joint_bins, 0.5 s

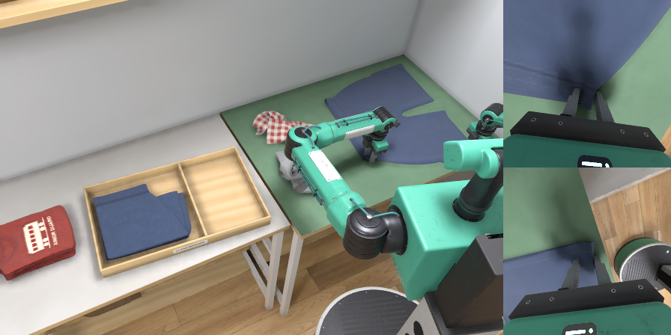R joints 102 62 -121 97 -87 68 -65, 576 -427 795, 1 0 -100, -99 -14 -1, 28. L joints 83 16 -95 86 83 -82 -7, 601 -2 795, 1 0 -100, -98 -20 -1, 30. Torso joints 544. Base. Camera -539 673 2166, 63 -11 -76, -14 -99 3

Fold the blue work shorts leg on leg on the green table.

128 128 128 128 128 129 128 47 128 128 128 128 129 128 129 51 128 128 128 128
